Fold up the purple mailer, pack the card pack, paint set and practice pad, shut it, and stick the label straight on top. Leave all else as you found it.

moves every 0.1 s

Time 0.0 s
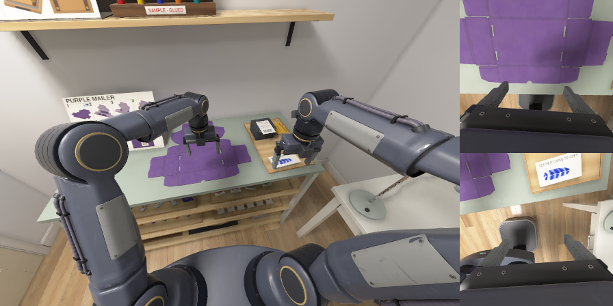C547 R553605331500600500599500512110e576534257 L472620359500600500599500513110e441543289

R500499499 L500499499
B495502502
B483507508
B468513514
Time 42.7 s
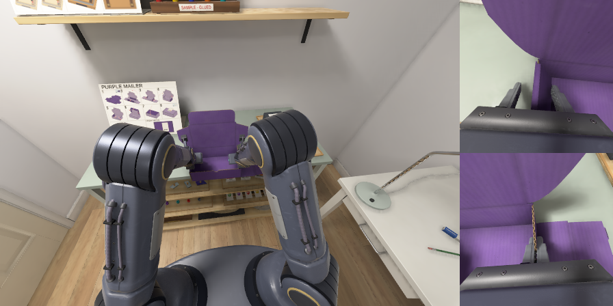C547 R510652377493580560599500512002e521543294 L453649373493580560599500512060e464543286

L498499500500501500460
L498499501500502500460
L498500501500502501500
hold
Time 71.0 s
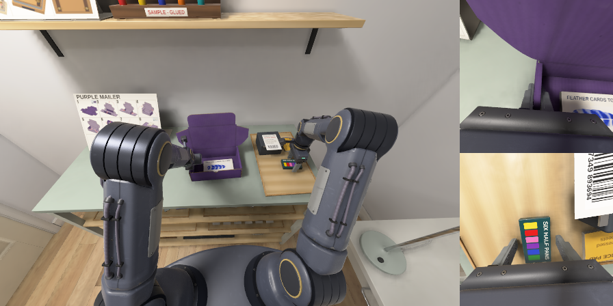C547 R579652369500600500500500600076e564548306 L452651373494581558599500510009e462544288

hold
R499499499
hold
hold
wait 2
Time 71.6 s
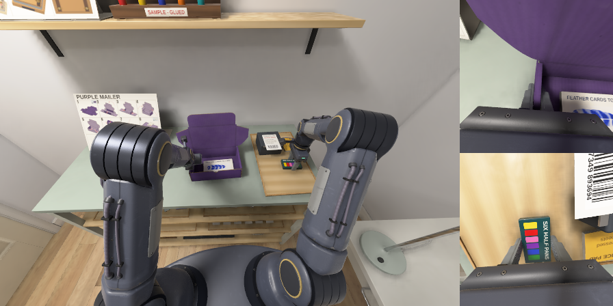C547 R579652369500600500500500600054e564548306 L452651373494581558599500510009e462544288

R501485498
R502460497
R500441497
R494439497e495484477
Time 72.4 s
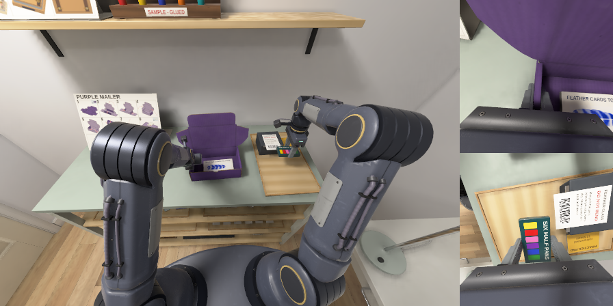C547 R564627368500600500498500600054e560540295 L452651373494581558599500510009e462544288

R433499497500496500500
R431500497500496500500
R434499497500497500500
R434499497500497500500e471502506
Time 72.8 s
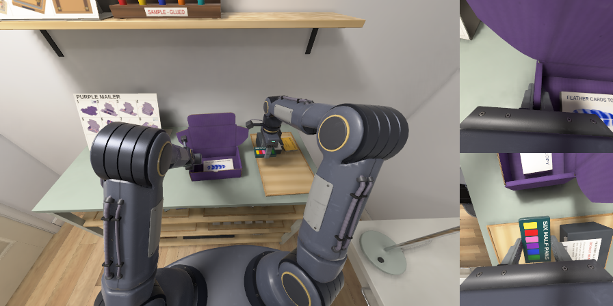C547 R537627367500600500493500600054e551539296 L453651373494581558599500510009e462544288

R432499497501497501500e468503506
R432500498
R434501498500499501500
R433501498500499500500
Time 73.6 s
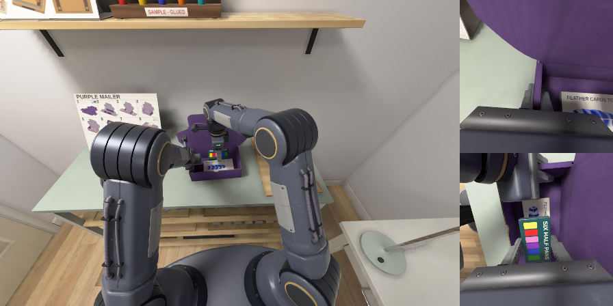C547 R486631366500600500489500599054e525547302 L453651373494581558599500510009e462544288

R493550501
R500543501e489514512
R501527500
R501512500
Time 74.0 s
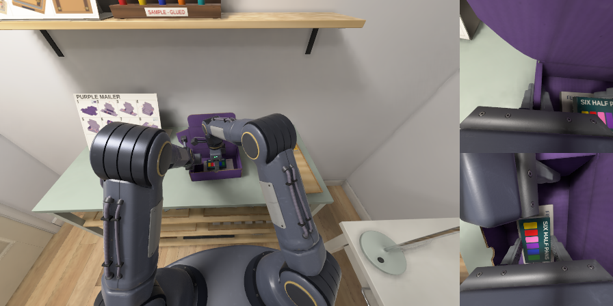C547 R484649366500600500489500599054e520553307 L453651373494581558599500510009e462544288

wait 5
R501500499
hold
hold
R501500499500500500535
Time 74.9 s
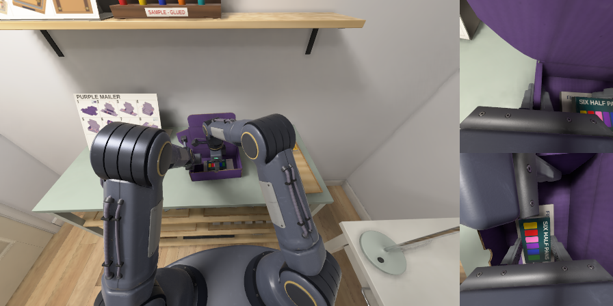C547 R484650366500600500489500599054e520553308 L453651373494581558599500510009e462544288

hold
hold
hold
hold
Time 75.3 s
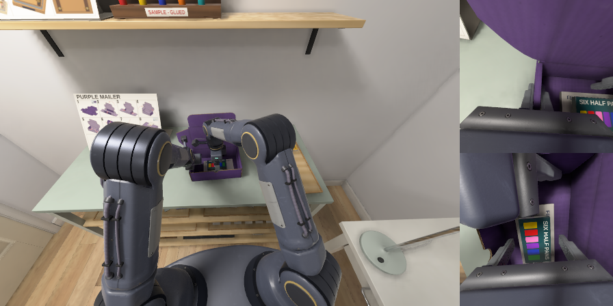C547 R484650366500600500489500599089e520553308 L453651373494581558599500510009e462544288

hold
R500485500
R500461500
R505447500
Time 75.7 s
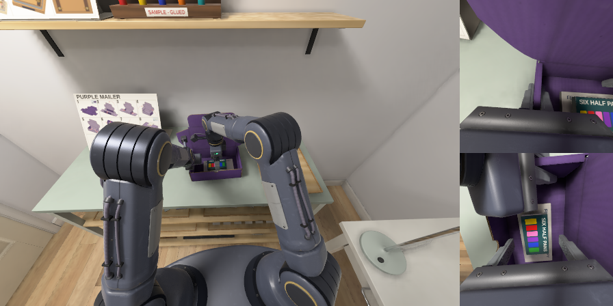C547 R484643367500600500489500599089e521551306 L453651373494581558599500510009e462544288

R515450499500502500500
R531466499500505500500
R548481499500508500500
R559494500500509500500
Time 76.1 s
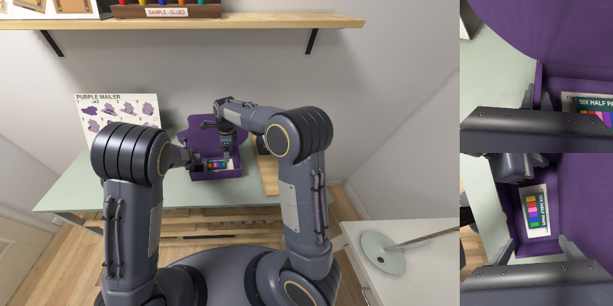C547 R499628367500600500497500600089e531544301 L453651373494581558599500510009e462544288

R563497500500510500500e529489490
R560498503500513500500e524492492
R556498509501518500500
R552498516502523501500
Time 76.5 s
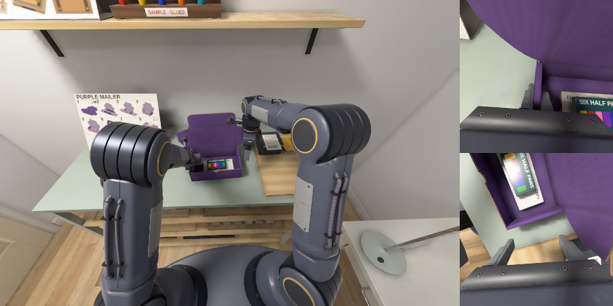C547 R523627369499600501518499598089e541540298 L453651373494581558599500510009e462544288

R549499522503529501500
R545499525504531501500
R544500526504532501500
R545499527504533501500
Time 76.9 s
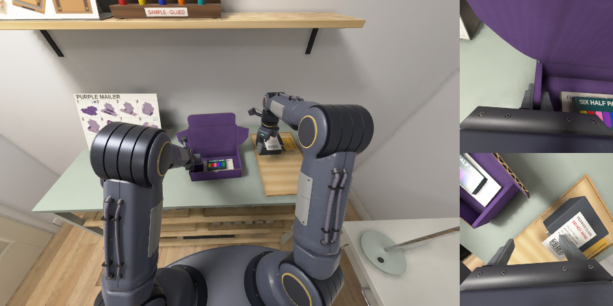C547 R542627380499600507558495581089e546542301 L453651373494581558599500510009e462544288

R544499527504533502500
R545500527504533502500
R547500527504532501500e503516520
R547502527504529501500
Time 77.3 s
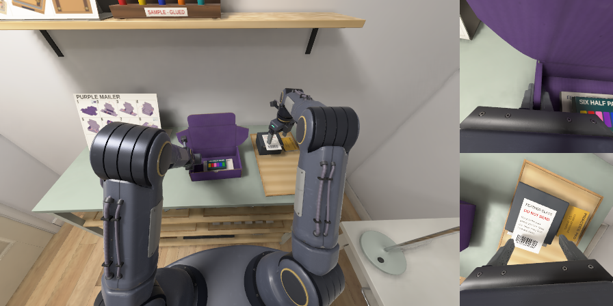C547 R558627390500599511586494551089e548547308 L452651373494581558599500510009e462544288

R549504528503526501500
R551508529503523501500
R552510531503519501500
R541509524502513500500
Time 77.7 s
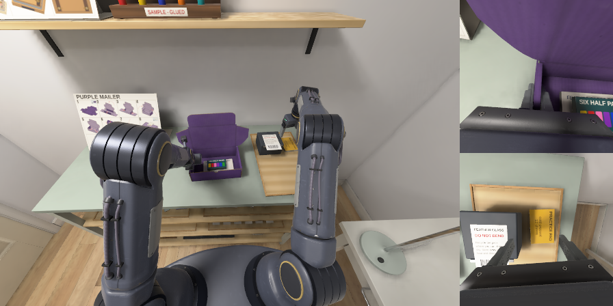C547 R581631403503599515598494517089e554559319 L452651373494581558599500510009e462544288

R522505511501506500500
hold
hold
hold
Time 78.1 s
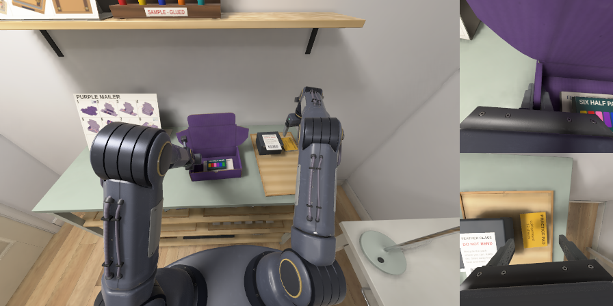C547 R585632405504599515599494514089e557564322 L452651373494581558599500510009e462544288

hold
hold
R498498499
hold
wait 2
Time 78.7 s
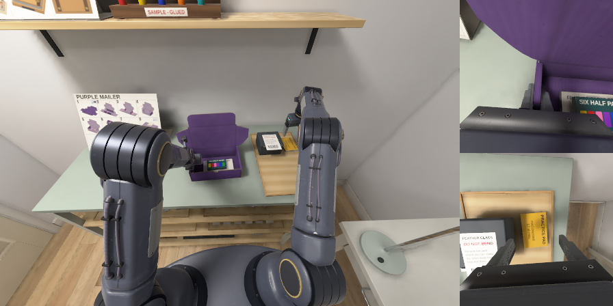C547 R584631405504599515599494514089e557563322 L452651373494581558599500510009e462544288

R499518500495500501496
R498536501489500503500
R498544501488500503500
R499535499492500502500
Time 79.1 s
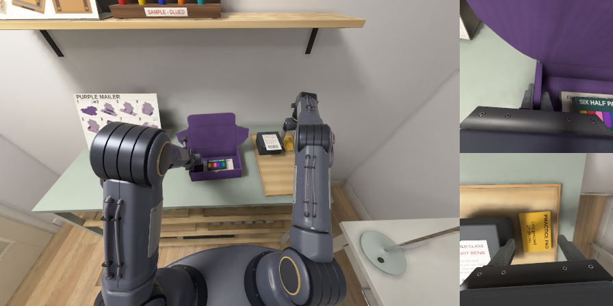C547 R584643406501600504599498515085e559575329 L452651373494581558599500510009e462544288

R499526498496500501500
R499521499
R499511500
R499503499
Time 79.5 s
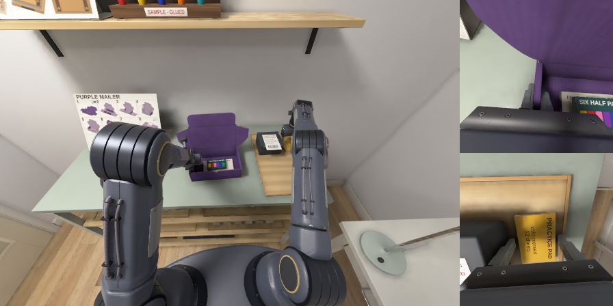C547 R584652406500600500599500515085e560581332 L452651373494581558599500510009e462544288

hold
hold
R500499499500500500484
hold
hold
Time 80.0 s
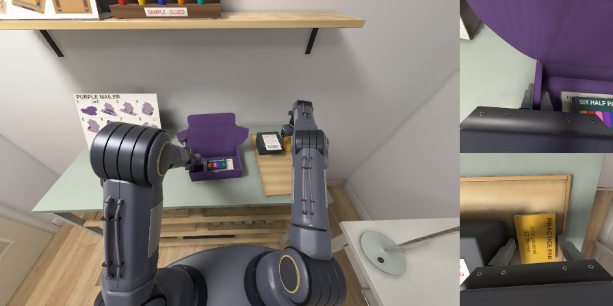C547 R584652406500600500599500515085e560581332 L452651373494581558599500510009e462544288

hold
hold
hold
R499495499501500500500
R499473499507500498500
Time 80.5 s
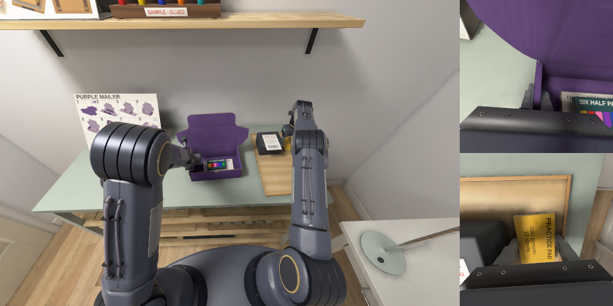C547 R584652406500600500599500514073e560580331 L452651373494581558599500510009e462544288

R499450499513500496500e487452477
R495438496516500496500e484442467
R489447492514500496500e484450465
R474465483508501498500e481458467
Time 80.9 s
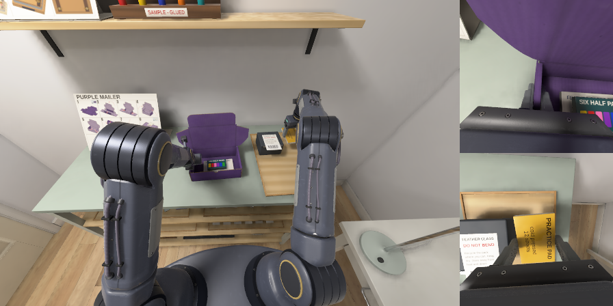C547 R582631405505598520599492514073e554559319 L453651373494581558599500510009e462544288

R457484474500501500500e477469472
R446495467495501501500e475476476
R445498465494500501500e476481478
R444499465493500502500e477484478
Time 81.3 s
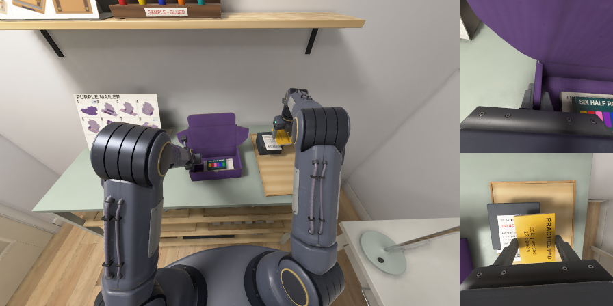C547 R563627393505598518599493513073e545548308 L453651373494581558599500510009e462544288

R443499465493501502500e478486480
R444499465493501502500e479488481
R444499464493500502500
R444499465493500502500
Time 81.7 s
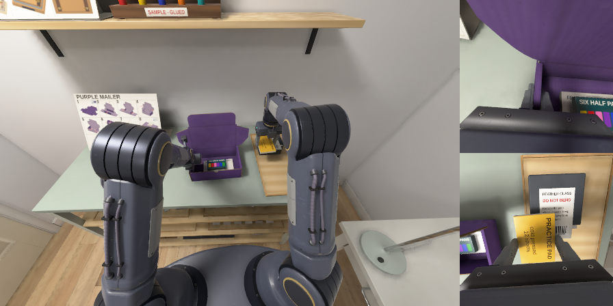C547 R540627379502600508599497512073e536542300 L453651373494581558599500510009e462544288

R444499467494501502500
R443500472495501501500
R441500478496500501500
R439501487
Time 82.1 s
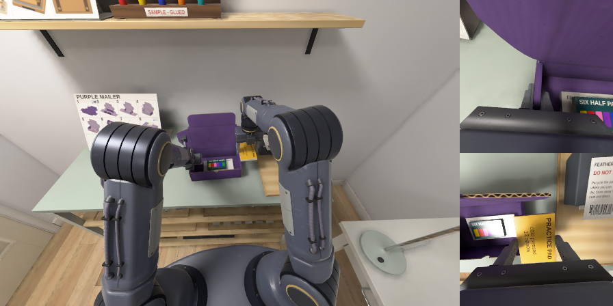C547 R520627368501600502599499512073e528541294 L453651373494581558599500510009e462544288

R438501494499500501500e468510500
R439503497
R442507498
R460523499
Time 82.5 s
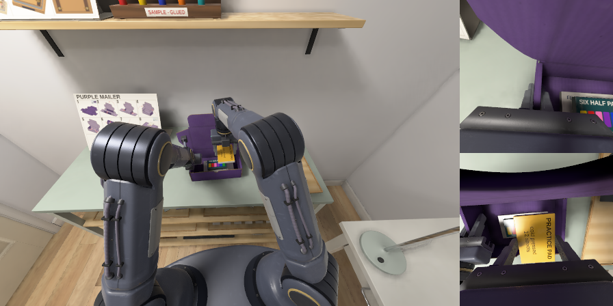C547 R492629366500600500599500512073e516546295 L453651373494581558599500510009e462544288

R478539501
R494541502
R499532501
R501517500
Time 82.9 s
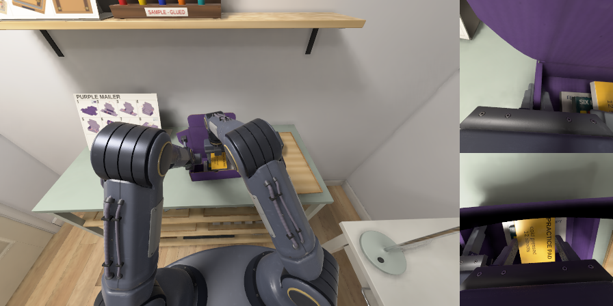C547 R486643366500600500599500512073e510551299 L453651373494581558599500510009e462544288

hold
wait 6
R501499499
hold
hold
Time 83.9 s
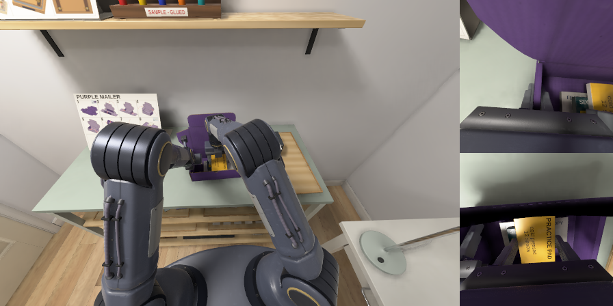C547 R486645366500600500599500512073e510552300 L453651373494581558599500510009e462544288

hold
R500500500500500500511
hold
hold
hold
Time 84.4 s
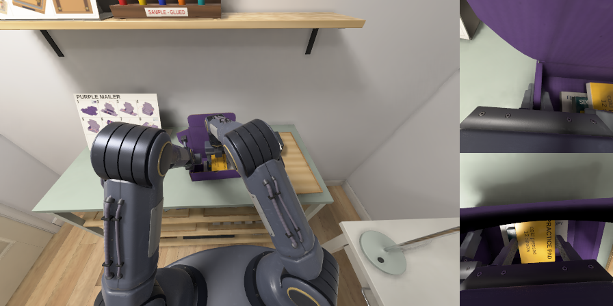C547 R486645367500600500599500512077e510552300 L453651373494581558599500510009e462544288

hold
hold
R500491499
R500478499
R501474499
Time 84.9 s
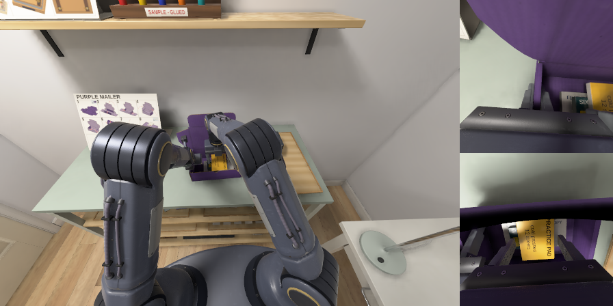C547 R486641366500600500599500512084e511551299 L453651373494581558599500510009e462544288

R501485499
R500495499
hold
hold
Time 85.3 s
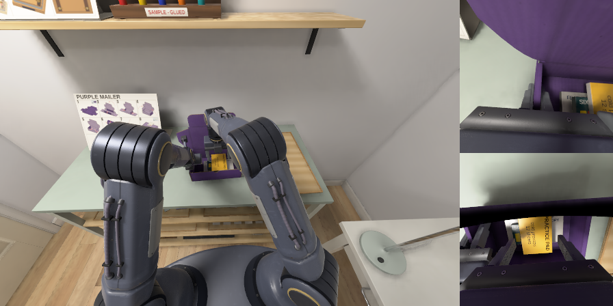C547 R486638367500600500599500512084e512550298 L453651373494581558599500510009e462544288

R508483494499505502460
R517469489496510504500e516485489
R522470491493517509500
R521483496490523512500
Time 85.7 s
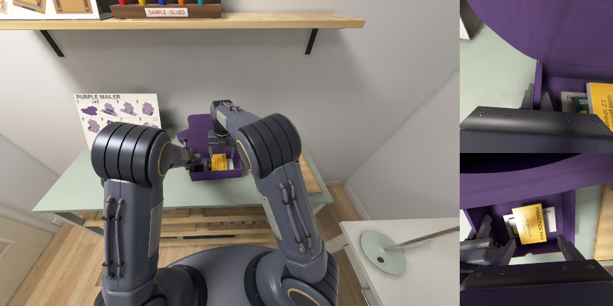C547 R492629364493600496600507499084e518545296 L453651373494581558599500510009e462544288

R522491501487528514500
R521493502486530515500
R520493503487529516500
R520493503487530516500
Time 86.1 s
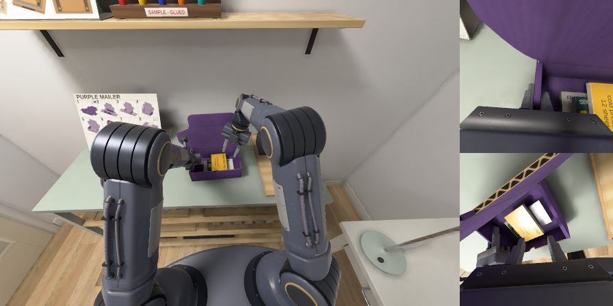C547 R499626364472595486590521462044e529544300 L453651373494581558599500510009e462544288

R520493504487529515500
R520493504487529515500
R520492505487530515500e522500504
R521492506487530516500e521500502
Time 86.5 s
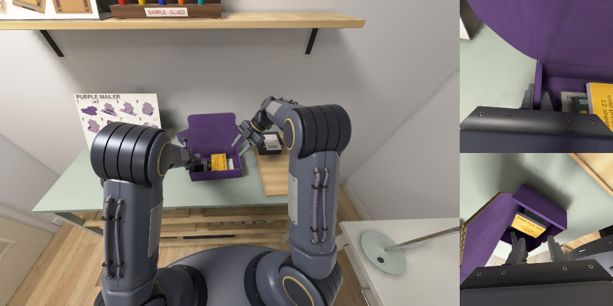C547 R508623367443581488555527421044e540543302 L453651373494581558599500510009e462544288

R521492506487530516500
R521492507487529516500
R521492507487529515500
R523492509487529515500
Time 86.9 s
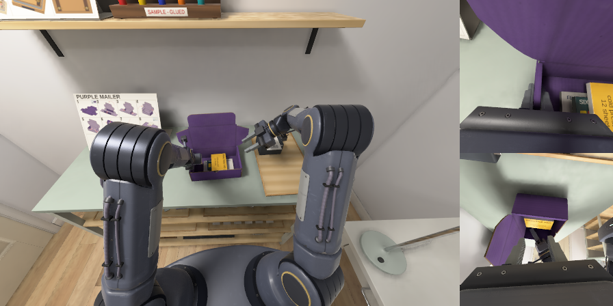C547 R517620370424565502512517402044e548543302 L453651373494581558599500510009e462544288

R523492511488528514500
R522494516489525513500
R520496527491520510500
R517499539494513507500e500518525
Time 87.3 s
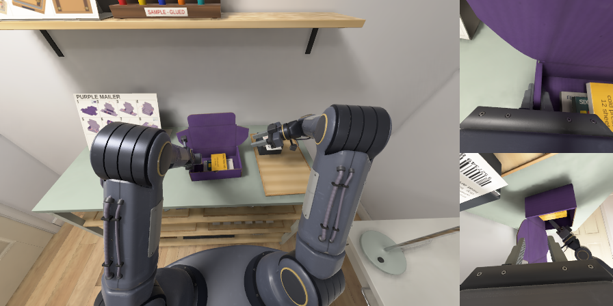C547 R527617377417552522475500403044e554544302 L452651373494581558599500510009e462544288

R508502552498507503500e495528537
R498505556e493534540
R480506543500500500500e489528530
R466506521500498500500e485516516
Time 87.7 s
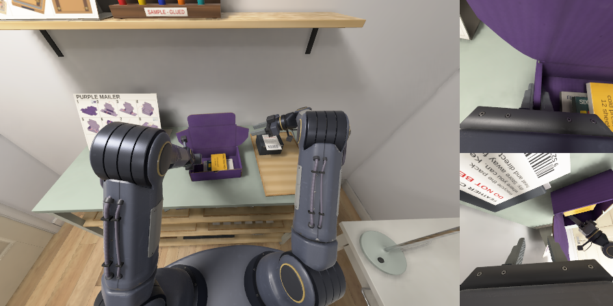C547 R526619398417550525469496405044e551555316 L452651373494581558599500510009e462544288

R467501486501493500500e488498499
R473497461501485500500
R469492457501476500500
R457490470500471500500
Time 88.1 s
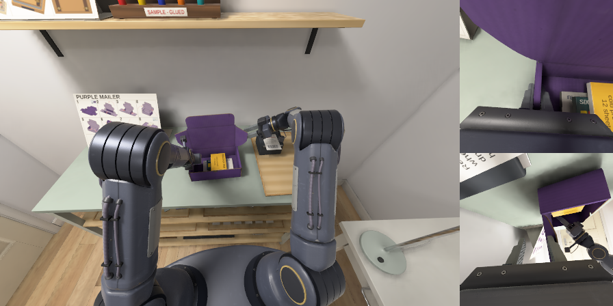C547 R517619390415550514482497402043e548554315 L452651373494581558599500510009e460543288

R449490481500477500500
R451491488500486501500
R467494493
hold
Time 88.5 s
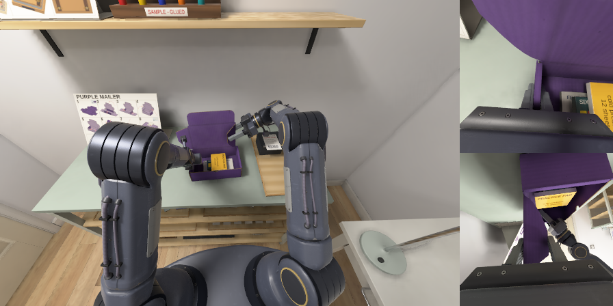C547 R498616383414550490510497401044e542556317 L452651373495581558599499510009e461544288

hold
R500499499500500500497
R500499499500500500496 L500499499500500500500
R500499499500500500509
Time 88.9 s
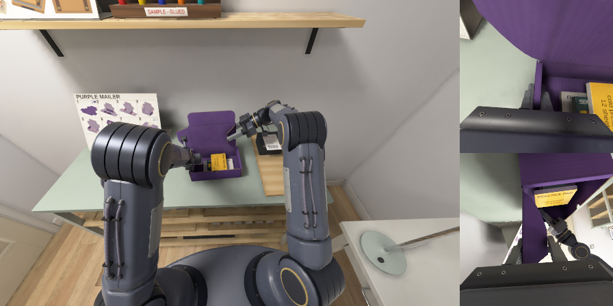C547 R497616383414550489511497401044e542556317 L453651373494581558599500510009e462544288

hold
hold
hold
R500500501502500500490 L499499499500500500511
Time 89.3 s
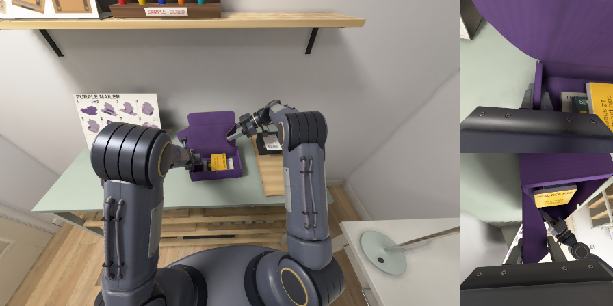C547 R497616383414550489511497401044e542556317 L453651373494581558599500510009e462544288

R499500502502500500460
R499500503502500500460
R499500502502501500490
R499500501502501500490 L500500499
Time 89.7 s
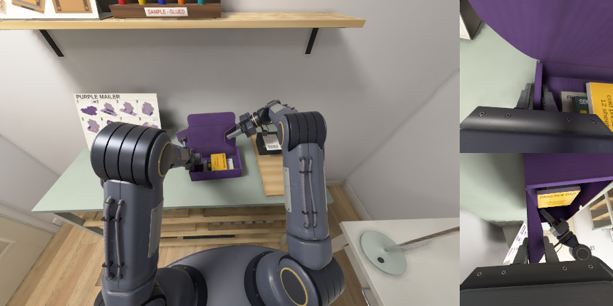C547 R497616384414550491510500401033e542557317 L452651373494581558599500511020e462544288

R500499500501500500474 L501497497
L502480489497500500500
L502461481493500499500
L502448476491500498500
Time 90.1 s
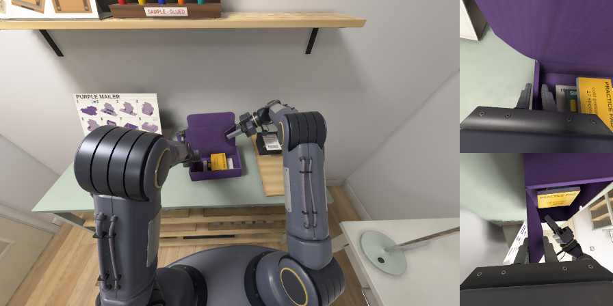C547 R497616385414550491511500401017e542557317 L453641368495585553599499510020e464540280

R499499498 L498451477490501496500
L486461485491502485500
L471473494492502474500
L460477500493502466500e423501507
